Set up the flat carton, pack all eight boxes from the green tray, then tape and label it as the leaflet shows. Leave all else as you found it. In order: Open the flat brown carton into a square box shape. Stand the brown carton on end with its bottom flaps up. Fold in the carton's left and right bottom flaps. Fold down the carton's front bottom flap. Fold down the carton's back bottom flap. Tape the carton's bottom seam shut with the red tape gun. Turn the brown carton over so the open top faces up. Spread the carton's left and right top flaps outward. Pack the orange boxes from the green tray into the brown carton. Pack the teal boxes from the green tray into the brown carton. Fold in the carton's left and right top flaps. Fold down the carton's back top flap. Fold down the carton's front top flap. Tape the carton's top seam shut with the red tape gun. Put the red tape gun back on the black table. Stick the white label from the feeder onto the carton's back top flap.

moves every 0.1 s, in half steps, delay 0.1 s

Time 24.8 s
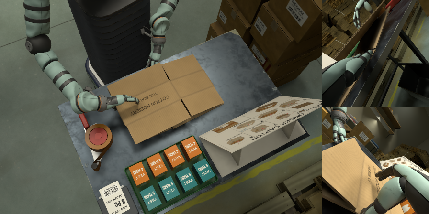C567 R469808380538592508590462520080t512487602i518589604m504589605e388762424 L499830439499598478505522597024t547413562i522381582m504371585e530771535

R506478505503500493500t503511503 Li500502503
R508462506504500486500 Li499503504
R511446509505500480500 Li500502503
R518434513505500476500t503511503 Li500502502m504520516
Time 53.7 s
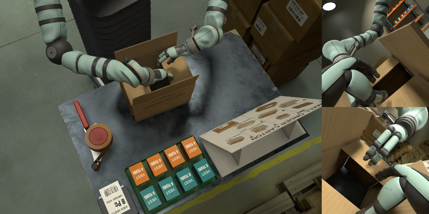C567 R502774392497599510594500534080t514493603i518589604m503589605e415741404 L508764408460591487581542541025t513478604i518441605m503439605e561708489

L482438520509456495500i500498501
Rt500501500 L470450522511454496500
L464456521511454494500
Rm501502499 L461460522510454493500
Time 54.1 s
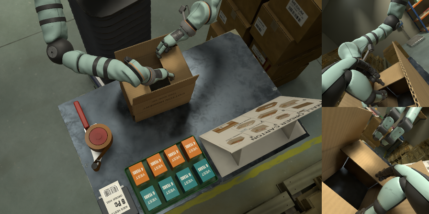C567 R502774392497599510594500534080t514493603i518589604m503589605e415741404 L504752412469593482564535568030t513482604i518440606m503439605e564686493

Rt499501500 L463462523509454495500
L467466520511454496500
L471474515511452494500e402392468
L474484512510452492500e404420469
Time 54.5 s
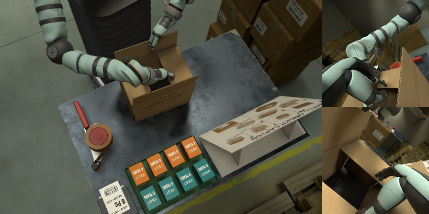C567 R502774392497599510594500534080t514493603i518589604m503590604e416741404 L497745416479596480537527589030t513482604i518440606m503439605e546658487

L478494510510454492500e412444471
Rm501500501 L479498508510454492500e416460472
Rt499500500 L479500508510452492500e419472474
L476500509510452493500e425480477
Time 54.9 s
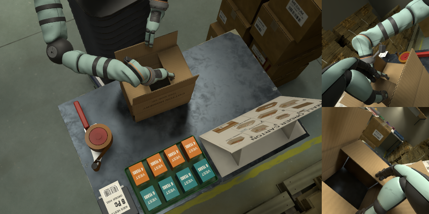C567 R502774392497599510594500534080t514494603i518589604m503590605e416741404 L492745418491598483504518598030t513482604i518440606m503439605e528648481

Rt498501500 L477500511511454494500e423484480
L480500511511456494500e413482484
L481500509509462495500e415484489
L486498507506470496500
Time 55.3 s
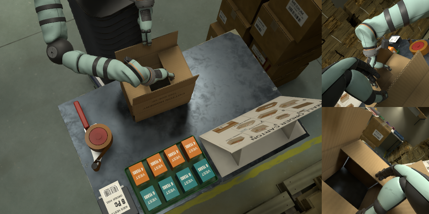C567 R502774392497599510594500534080t513494603i518589604m504590605e416741404 L488745420501599489471511595030t513482604i518440606m503439605e510644478

L493498506503484497500
R501502503499500502500m499499501
hold
Rm499498500
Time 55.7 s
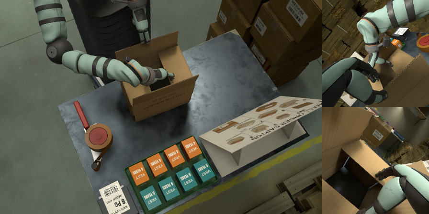C567 R502775392496599509594500534080t513494603i518589604m504591605e416741404 L487745421503600492462509592030t513482604i518440606m503439605e505643477

R499500502
hold
L500498500
hold
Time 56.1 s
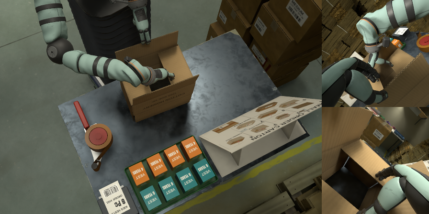C567 R502775392496599509594500534080t513494603i518589604m504590605e416741404 L487745421503600492462509592030t513482604i518440606m503439605e505643477

Rt500500499
Rm499498501
Rt501500500
hold
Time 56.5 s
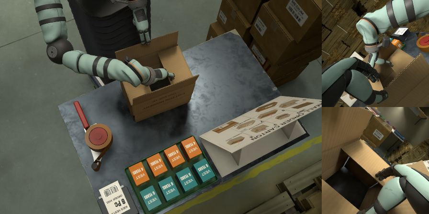C567 R502774392496599509594500534080t513494602i518589604m503590605e416741404 L487745420503600492462509592030t513482604i518440606m503439605e505643477

hold
Rm500498500
L501496503
Rm500498500
L501498503
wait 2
L502512501t500496500i500506500m500505500
L504528502t500495500
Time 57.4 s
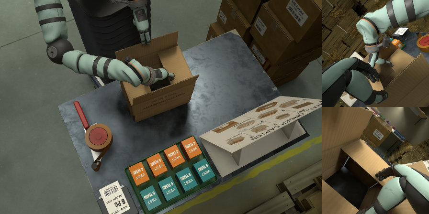C567 R502775392496599509594500534080t513494602i518589604m503589605e416741404 L487746420503600492462509592030t513482604i518440606m503440605e506643477

Rt501500500 L504538502i500507500m500505500e516536474
L502538501t500496501i500507500m500505500e529544471
L499526502t500497500i500507499m500505500e530536478
L501510503t500496500i500507499m500505500e523522489
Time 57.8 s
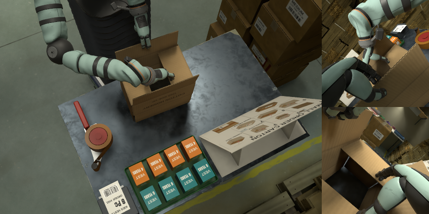C567 R502775392496599509594500534080t513494602i518589604m504589605e416741404 L487754420503600492462509592017t513477605i518448606m503446605e509650472

L501502503t500495500i500506500m500505500e512510497
Lt500495500m500505500e505504498
Lt500495500i500505500m500506500
Lt500495500i500502500m500506500
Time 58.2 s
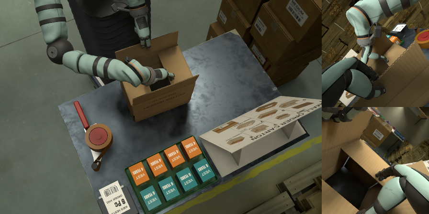C567 R502774392496599509594500534080t513494602i518589604m504589605e416741404 L487755420503600492462509592006t513472605i518454606m503452606e512653471

Lt500495500i500501499m500505500
Lt500495500m500501500
Rm499499501 Lt501489495i499510496m501504497e507506499
L501500503502500501500t502477489i498518492m501509495e514510498
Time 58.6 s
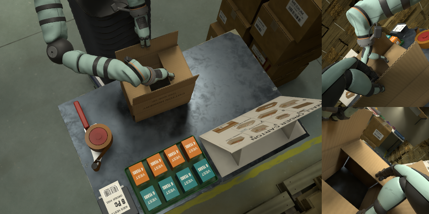C567 R502774392496599509594500534080t513494602i518589604m503589605e416741404 L487755420503600492462509592000t513468605i518455605m503455606e512653471

L503504497504500502500t504469482i497524488m501513493e517512497
L505508489507500503500t504470483
L511512476517498506500m501511494
L517516468524500509500
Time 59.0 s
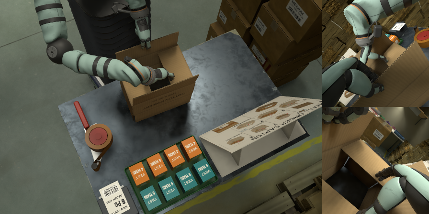C567 R502774392496599509594500534080t513494602i518589604m503589606e416741404 L488756418501600496461504592000t513467604i518458605m503457605e515655471

Rt501500500m501500500 L519522463527500513500m502510494
L519526463527500513500
L517528468525500512500
Rm501500499 L514528475520500509500
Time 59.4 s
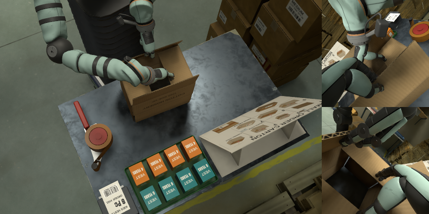C567 R502774392496599509594500534080t514494602i518589604m503589606e416741404 L491758411493598516462482591000t512467604i518458605m504457605e519660469

L508522488511500505500
L503514499
hold
hold
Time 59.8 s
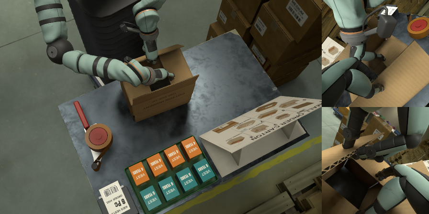C567 R502775392496599509594500534080t514493602i518589604m504589605e416741404 L492760408489596524462473589000t513468604i518457605m504457605e523666467

Rt499500500m500500501
hold
hold
hold
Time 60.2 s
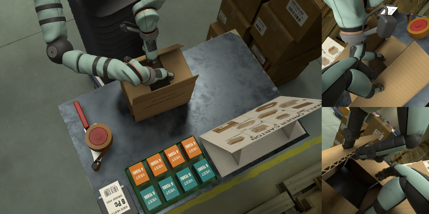C567 R502774392496599509594500534080t514493602i518589604m504589605e416741404 L492760408489596524462473589000t513468604i518457605m504457605e523666467

hold
Rm499501500
hold
Rt498501500 L501508503t503478490i498516492m500507496
L503506499t501493498i499505498m500502499
L504504495495502497500t500501500i500499500m500499500
L505508494482500492500t500501500i500499500m500499500
L506510492471500487500t500501500i500498500m500498500e471488496
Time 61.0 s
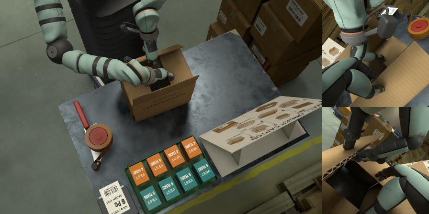C567 R502775392496599509594500534080t513494602i518589604m502590605e416741404 L493761407492598519462479590003t513471604i518456606m504456605e521665467

Rm501501500 L506510492467500485500t500500499i500498500m500497500e483500494
L506510492466500487500t500504499i500492499m500492500e499514493
Rt501500500 L506510492465500486500t500509499i500485498m500487500e510528492
Rm501500500 L506510492465500486500t500513500i500483498m500487500e516538490
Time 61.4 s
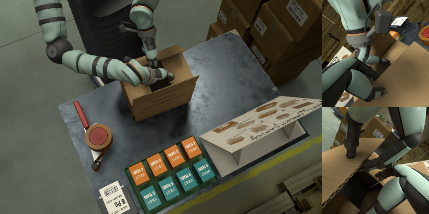C567 R502774392496599509594500534080t512494602i518589604m503590605e416741404 L494762404503600495461506592016t513477604i518448605m504449605e520667466

Rt502500500 L504512495465500486500t500512500i500490500m500491500e518546489
Rm501500500 L501512498465500486500t500509500i500497501e517550488
Rm501500500 L498514504465502486500t500506500i500501501e515558487
Rt502500500 L496514509465502486500e518566489
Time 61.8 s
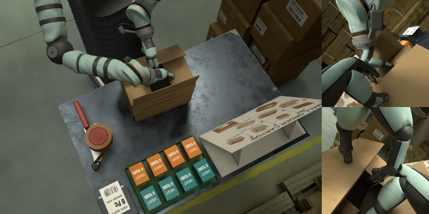C567 R502774392496599509594500534080t512493602i518589604m503590605e416741404 L495764402512596473463529588035t512487603i518438605m504440605e523673464

Re504502502 L496516514465500486500t501503501i500501500e518576490
L496516514465500486500e517584492
L494516513465500486500t501504502e515588496
L493514515468500488500e517586501
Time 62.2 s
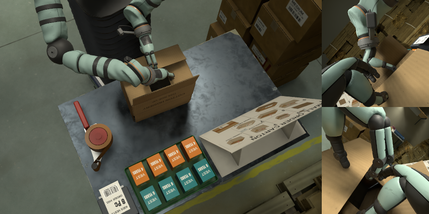C567 R502775392496599509594500534080t513493602i518589604m504590605e416741404 L494766404522582448468557576031t513483603i518439605m504440605e528692462

L494514513479500493500e515564505
Rm499500500 L497514507e506544505
L498510504t500510501e508528506
L498508504e505524504
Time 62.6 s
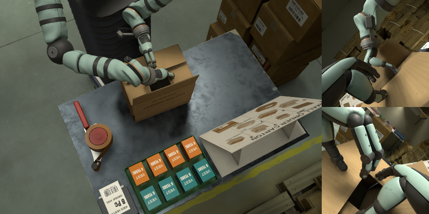C567 R502774392496599509594500534080t514493602i518589604m504590605e416741404 L494768405525576440470565570028t513480604i518439605m504440605e530702464

Lt501511501e504514502
Rm498500500 Lt501512501
hold
Lt501513501
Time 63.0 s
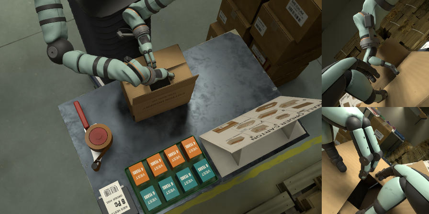C567 R502775392496599510594500534080t514493602i518589604m504590605e416741404 L494769405525576440470565570029t513481604i518439605m504440605e531703464

Rt499501501 L498502504t501513501
Lt501513501
Lt500513501
Rt498501500m500500501 Lt500513501
hold
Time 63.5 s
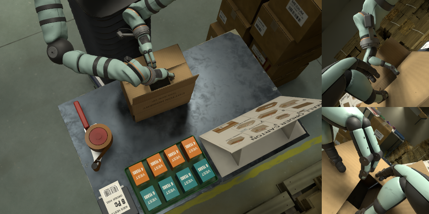C567 R502774392496599510594500534080t514493603i518589604m503590606e416741404 L494768405525576440470565570030t513483605i518439605m504440605e531703464

Lt500514500
hold
Rt498503502i500497501m500499500
R495482497t498511503i500491501m500493500 L498506504
R489458491t498511502i500486501m500488500 L498510504t500514500e505518504
R484436482501500498500t499511501i500488500 Lt500515500e506520505
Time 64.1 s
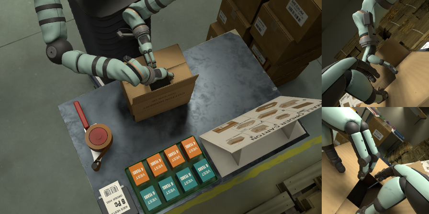C567 R501770391496599509594501534068t513501605i518580606m503584606e415739402 L494769405525576440470565570030t513482604i518439605m504440605e532704464

R482420476503500497500t500502500i500491500m500489500
R485418467505502494500t500501500i500496500m500494500 Lt501517500
R490420456508504488500t500501500i500497500m500496500 Lt501518501
R496430446509506484500m500496500
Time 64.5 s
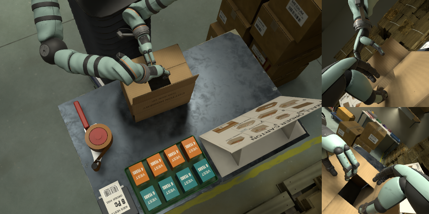C567 R498753383502599513594494532055t513505605i518571606m503574606e413731398 L494769405525576440470565570030t512482604i518439605m504440605e532705465

R502444437510506483500 Lt501519501
R511468433511508481500t500502500
R520496432511508481500 Lt501520500
R517526453507506485500
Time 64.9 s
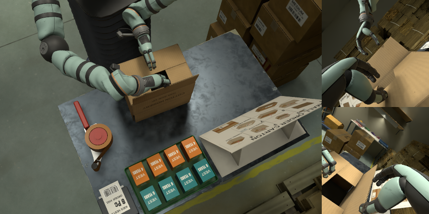C567 R500746369516596522594478526051t513507605i518571605m503571606e418725396 L494769405525576440470565570030t512482604i518439605m504440605e532705465

R508550482502504492500t500507499i500494499m500497499
R496548509500500496500t500498500i501500500m500500499 Lt502521500
R488530532498498499500t500499500i500501500
R484514545496492505500t500498500
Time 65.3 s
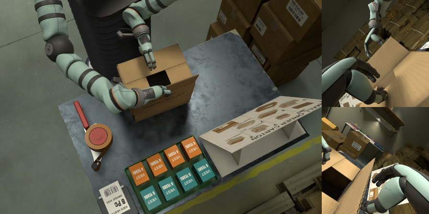C567 R501755368521595523593474525047t513509605i518568605m503570605e419729398 L494769405525576440470565570030t513482604i518439605m504440605e532705465

R484510550495486506500 Lt501522500
R483514547496486509500 Lt502522500
R484522545499488513500
R480528535507496508500
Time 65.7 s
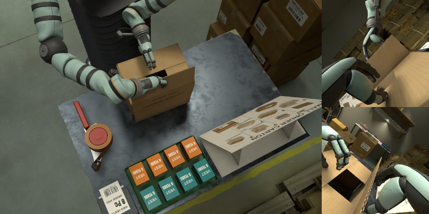C567 R496759379512597520592481535049t510509605i517571605m503571605e412734399 L494768405525576440470564570032t512484605i518439605m504440605e532705465

R471530524517504497500t504499500i501500500 Lt502521499
R464536512524508487500
R461538500526510481500t509495500
R464538492524510480500t509490501
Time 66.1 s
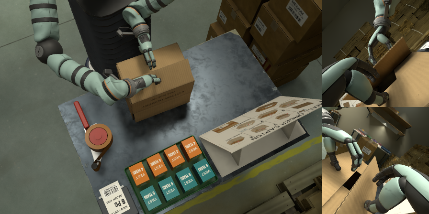C567 R490765382520592533591470528041t509517603i518571605m503571605e405742403 L494768406524577441470564571034t513486604i518439605m504440605e532705465

R468536492521508483500t508487501 Lt501518500
R478526494513504491500t506484501
Rt503483500 Lt502517500
Rt502482500 Lt502517500
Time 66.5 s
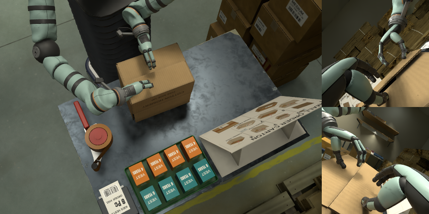C567 R486769381528586541589460522044t517514604i518571605m503571605e402746406 L494768405524577441470564571033t512485604i518439605m504440605e532705465

R498506499t500483500 Lt502517500
R498504499t498485500 Lt502517500
Rt497486499 Lt502521499i500496500m500496500
Rt496487499 L503510495508500502500t502528497i500491500m500490500e504502502
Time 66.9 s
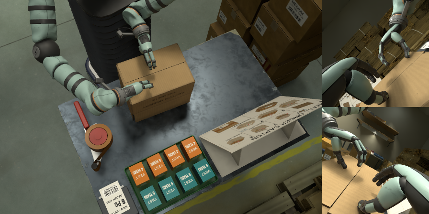C567 R486769382528587541589460522050t518508604i518571605m503571605e402746406 L494768405524577440470564570032t513484604i518439605m504440605e532705465

Rt495487499 L502510490517500506500t502536495i500486500m500485500e513498506
Rt494488499 L503510488522500510500t502539493i500487500m500486500e518498508
Rt493489499 L503512488525500512500t504538492e519504511
Rt492490499e506508507 L504518486526502510500t503537490e515500507
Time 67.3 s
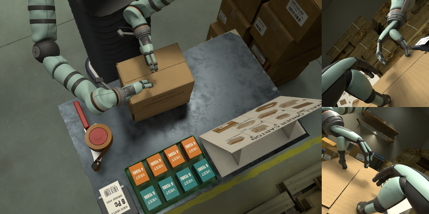C567 R486769382528587542589461521053t519505604i518571605m503571605e402746406 L495767403519586453466551579057t513494606i518424605m504423605e536702467

Rt490492499 L506520487524502509500e505490503
Rt489495499 L505522489524500509500t504527490
Rt488498499 L503522488524500509500t503519492
Rt487500498 L503516488522500510500t503508496
